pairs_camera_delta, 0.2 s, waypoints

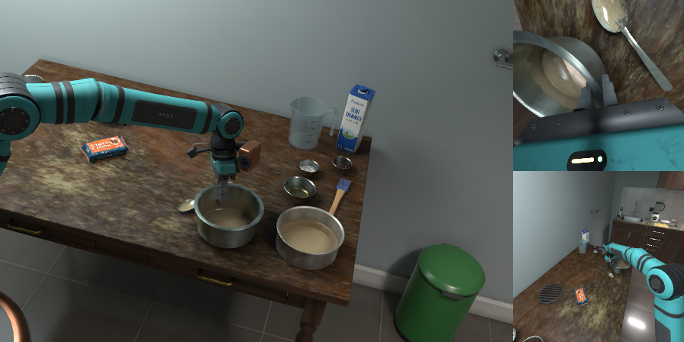R -97 72 1686, -5 92 39, -27 -39 88, 14. Camera 1172, 13 -77 -62

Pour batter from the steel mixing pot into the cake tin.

position x=-1 y=+5 z=+4 rotation rx=-0.5 ry=+0.0 rz=-0.1 grip=-14
